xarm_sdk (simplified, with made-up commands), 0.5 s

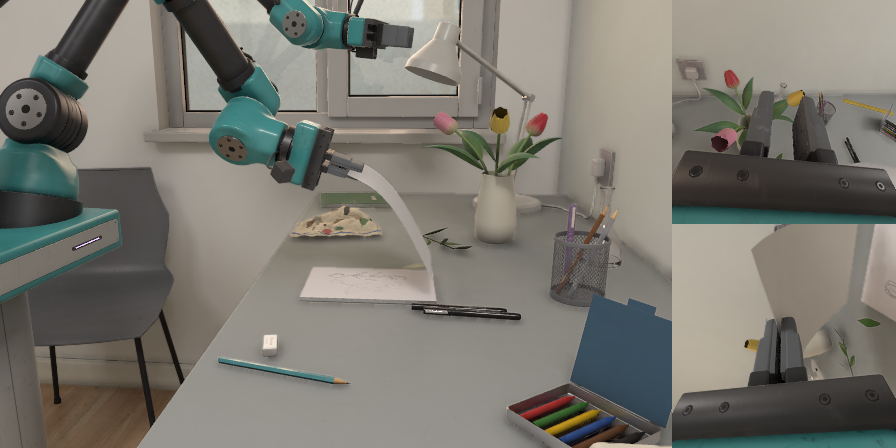R 675 90 197, 94 13 -30, -30 -4 -95, 2. L 703 412 408, 99 -12 -11, -12 -99 2, 22. Camera 887 -844 353, -24 94 -25, 97 25 -1
right.set_servo_cartesian([675.5, 90.4, 196.8, -107.6, -0.2, -82.1])
right.set_gripper_position(14)
left.set_servo_cartesian([703.1, 412.4, 407.7, 167.8, -83.6, 5.5])
left.set_gripper_position(197)

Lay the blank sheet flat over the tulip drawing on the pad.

right.set_servo_cartesian([629.3, 96.5, 101.2, -121.7, -0.2, -81.7])
right.set_gripper_position(0)
left.set_servo_cartesian([703.3, 412.3, 407.6, 167.7, -83.6, 5.5])
